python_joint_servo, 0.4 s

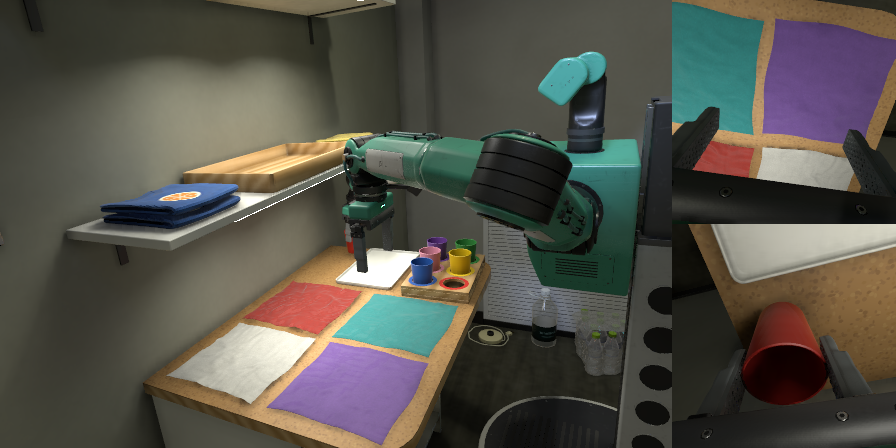R joints 87 23 -88 62 -98 82 -140, 784 -167 71, 17 0 -99, 0 100 0, 62. L joints 0 114 16 124 119 -88 37, 399 404 259, 0 0 -100, 0 100 0, 110. Torso joints 490. Base. Camera -3 1168 601, 52 -80 -30, -85 -51 -10
right.servo_j([1.526, 0.399, -1.543, 1.083, -1.717, 1.426, -2.450])
right.gripper.move(0.062)
left.servo_j([0.003, 1.994, 0.271, 2.168, 2.070, -1.542, 0.649])
left.gripper.move(0.110)
torso.move(0.490)
base.move(0.000, 0.000, 0.000)

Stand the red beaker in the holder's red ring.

right.servo_j([1.551, 0.448, -1.539, 1.238, -1.720, 1.460, -2.346])
right.gripper.move(0.059)
